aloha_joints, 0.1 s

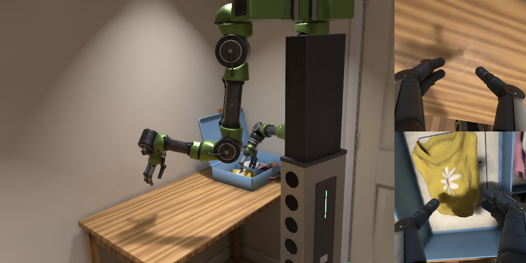R joints 10 5 76 42 -88 61, 513 -212 80, 20 5 -98, 17 -99 -2, 73, tips 0 -46 145, 12 45 146, -12 45 146. L joints 41 -2 102 45 -100 74, 444 414 197, 25 6 -97, 37 -93 4, 52, tips 0 35 145, 12 -34 146, -12 -34 146. Torso joints 818. Base. Camera -940 1065 782, 81 -53 -24, -56 -83 -5
[0.718, -0.027, 1.786, 0.787, -1.740, 1.294, 0.41, 0.000, 0.035, 0.145, 0.012, -0.034, 0.146, -0.012, -0.034, 0.146, 0.182, 0.093, 1.318, 0.736, -1.529, 1.066, 0.58, 0.000, -0.046, 0.145, 0.012, 0.045, 0.146, -0.012, 0.045, 0.146, 0.818, 0.000, 0.000, 0.000]

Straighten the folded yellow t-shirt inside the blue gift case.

[0.650, -0.065, 1.824, 0.720, -1.710, 1.140, 0.42, 0.000, 0.035, 0.145, 0.012, -0.034, 0.146, -0.012, -0.034, 0.146, 0.195, 0.082, 1.334, 0.758, -1.514, 1.100, 0.56, 0.000, -0.043, 0.145, 0.012, 0.042, 0.146, -0.012, 0.042, 0.146, 0.818, 0.000, 0.000, 0.000]
